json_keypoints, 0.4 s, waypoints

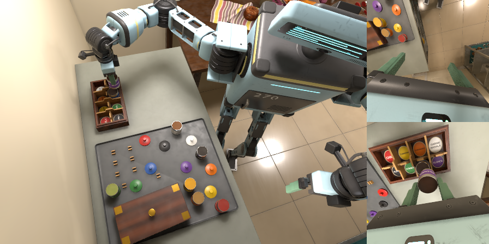R 68 -703 155, 0 1 -100, -91 -43 0, 47. L 480 20 356, 0 -1 -100, 0 100 -1, 110. Base. Camera 633 -360 946, -45 0 -89, -15 99 8
{"right": {"points": [68.6, -704.3, 274.6, 98.7, -689.1, 154.7, 38.2, -717.5, 154.5]}, "left": {"points": [479.8, 21.0, 475.9, 479.9, 85.4, 355.5, 480.3, -44.6, 356.2]}, "base": [0.0, 0.0, 0.000]}

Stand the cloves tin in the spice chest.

{"right": {"points": [34.2, -738.7, 261.4, 59.5, -726.2, 141.4, 8.1, -750.4, 141.5]}, "left": {"points": [479.9, 21.0, 475.9, 480.1, 85.4, 355.6, 480.4, -44.6, 356.3]}, "base": [0.2, -0.1, 0.000]}
